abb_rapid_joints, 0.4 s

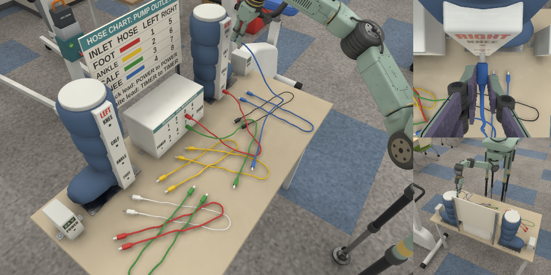R joints 42 111 -78 55 97 -95 16, 896 -128 336, 29 0 -96, 0 -100 0, 13. Torso joints 618. Base. Camera 411 758 913, 37 -54 -76, -81 -59 2
MoveAbsJ [42.0,111.2,-78.1,55.3,96.7,-95.0,16.5], vmax, fine, tool0;
g_MoveTo 12.9;
Set_torso [618.0];
Set_base [0.0,0.0,0.0];

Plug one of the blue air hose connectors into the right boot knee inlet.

MoveAbsJ [36.7,111.6,-80.8,46.1,96.6,-94.7,12.0], vmax, fine, tool0;
g_MoveTo 6.2;
Set_base [-0.1,0.0,0.0];
